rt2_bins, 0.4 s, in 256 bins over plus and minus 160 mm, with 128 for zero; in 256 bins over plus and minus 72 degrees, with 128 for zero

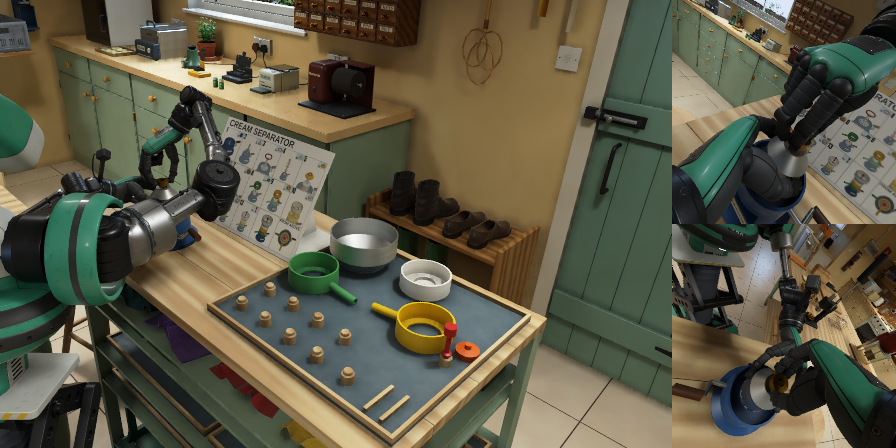R 558 -199 172, -1 0 -100, -38 93 0, 26, tips 16 25 125, 24 66 126, 6 66 126, -10 41 66, -21 39 59. L 556 -201 118, 8 -89 -45, -100 -9 1, 62, tips 15 -9 124, 24 -86 125, 7 -87 125, -11 -43 56, -22 -42 51. Base. Camera -787 -567 738, 89 -6 -45, -4 -100 5

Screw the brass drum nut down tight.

0 128 128 128 127 128 73 236 130 145 122 127 121 125 128 122 125 128 128 126 128 128 125 128 128 128 128 128 128 129 128 128 128 128 128 128 128 128 128 128 128 128 128 128 128 128 128 128
